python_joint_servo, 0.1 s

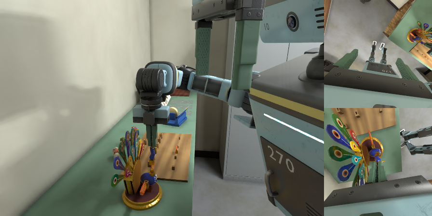R joints 121 59 -89 119 101 -96 -8, 410 -271 213, 0 0 -100, -93 36 0, 4. L joints 151 23 -81 88 -50 113 -103, 366 95 486, 0 0 -100, 0 -100 0, 110. Torso joints 463. Base. Camera 503 379 525, -18 -94 -28, -98 20 -1
right.servo_j([2.112, 1.035, -1.559, 2.084, 1.756, -1.680, -0.143])
right.gripper.move(0.004)
left.servo_j([2.630, 0.406, -1.417, 1.536, -0.869, 1.975, -1.806])
left.gripper.move(0.110)
torso.move(0.463)
base.move(0.000, 0.000, 0.000)

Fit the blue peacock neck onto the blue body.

right.servo_j([2.099, 1.037, -1.563, 2.092, 1.742, -1.667, -0.140])
right.gripper.move(0.000)
left.servo_j([2.630, 0.407, -1.417, 1.536, -0.869, 1.975, -1.806])
